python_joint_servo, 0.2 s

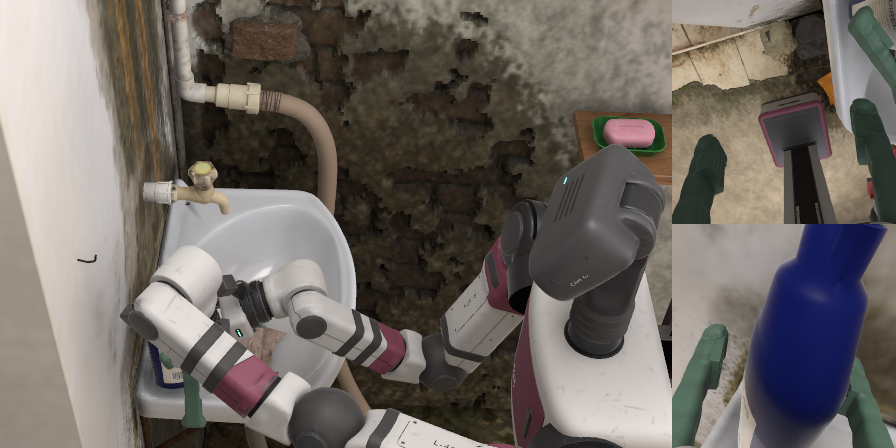R joints 18 0 111 10 -55 -6, 595 -194 953, 93 22 -28, 23 -97 -3, 86. L joints 88 -5 32 -164 113 -150, 529 -58 1018, 0 0 -100, 0 -100 0, 100. Torso joints 722. Camera 353 801 2209, 0 -70 -71, -100 -3 3
right.servo_j([0.317, 0.000, 1.937, 0.172, -0.958, -0.099])
right.gripper.move(0.086)
left.servo_j([1.534, -0.091, 0.559, -2.857, 1.964, -2.625])
left.gripper.move(0.100)
torso.move(0.722)

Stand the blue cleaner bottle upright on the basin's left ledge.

right.servo_j([0.295, 0.000, 1.982, 0.176, -0.982, -0.102])
left.servo_j([1.532, -0.092, 0.565, -2.858, 1.967, -2.623])
